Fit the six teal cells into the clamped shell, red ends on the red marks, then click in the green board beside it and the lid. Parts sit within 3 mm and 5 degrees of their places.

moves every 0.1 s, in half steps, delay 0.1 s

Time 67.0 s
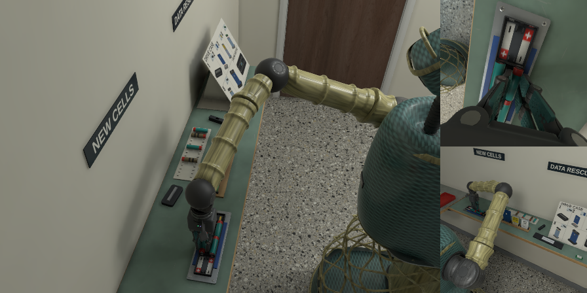C542 R482772441499600500402499519017e539680541

R499496498
R502486499
R502476499
R516482497
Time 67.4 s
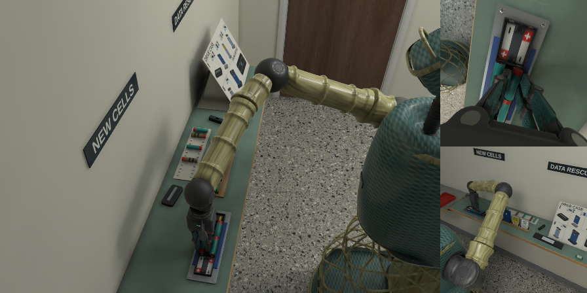C542 R482770441500600500402500519021e539680541

R528496494
R522512494e499500503
R507524497e494512501
R502534499500500500500e493518499
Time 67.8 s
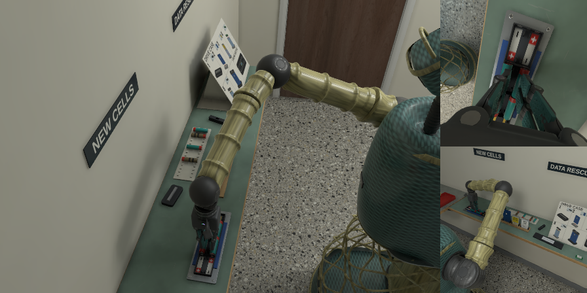C542 R486768440500600500402500519021e540677542

R502542499
R502540499
hold
hold
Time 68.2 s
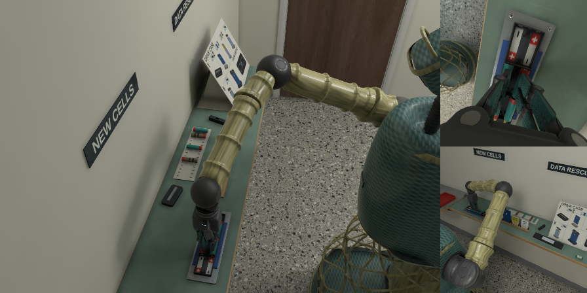C542 R486769440499600500402499519021e540678541

hold
hold
R500524500
R500506500
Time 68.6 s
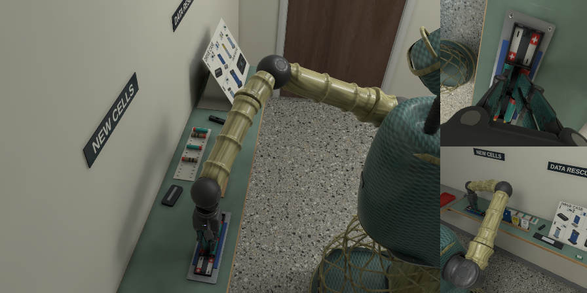C542 R486769440499600500402499519021e540678541

R500474509499504498500
R497444523499510498505e512472525
R492444554500520500500e514470551
R487466583500530500500
